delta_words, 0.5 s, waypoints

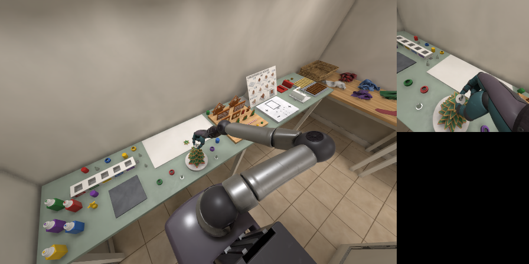R -13 694 491, -27 93 -25, -67 0 74, 11, tips 15 28 124, 15 63 125, 7 45 63, -10 42 56, -22 41 51. Base. Camera 890, 0 76 65, 100 0 0

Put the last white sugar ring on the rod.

R right 0 open 6t500495500i500505500m500500501r500500500l500500500
